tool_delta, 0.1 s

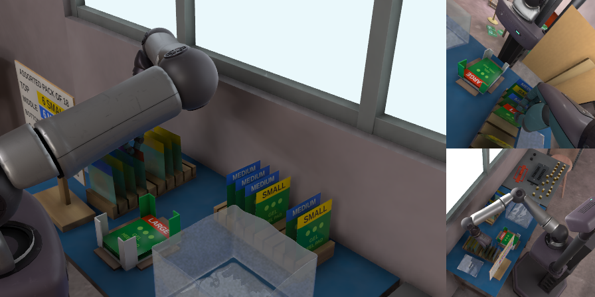R -199 577 1064, 3 100 3, -69 4 -72, 0, tips 15 39 123, 17 54 124, 7 44 71, -10 40 63, -21 39 57. Base. Camera 707, 0 48 88, 100 -1 0

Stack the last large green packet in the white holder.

Rt500504499i501496499m500500498r500500498l500500498 B500500500
